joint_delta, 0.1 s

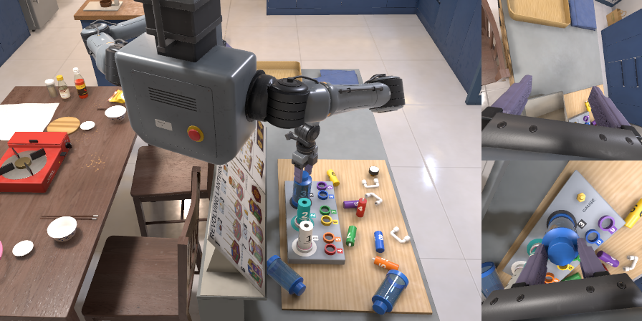R joints 77 40 -119 107 -56 -20 -100, 362 -210 188, 0 0 -100, 96 -29 0, 50. L joints 70 58 -69 102 -55 -14 -46, 614 247 459, 55 -33 -76, 5 -90 43, 94. Torso joints 666. Base. Camera -820 -551 1304, 68 34 -65, 43 -90 -2

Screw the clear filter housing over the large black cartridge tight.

R533484450503533515250500 L499500500500501500499500 T501 B500500500
